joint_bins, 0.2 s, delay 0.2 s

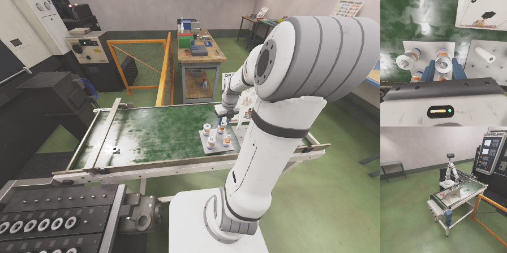R joints 12 9 121 0 50 -22, 459 -86 92, -1 0 -100, 17 -99 0, 39. Torso joints 517. Base. Head -6 48. Camera 2 142 597, 66 -7 -74, -10 -100 0

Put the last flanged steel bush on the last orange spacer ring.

128 128 128 128 128 128 129 128 128 128 128 128 128
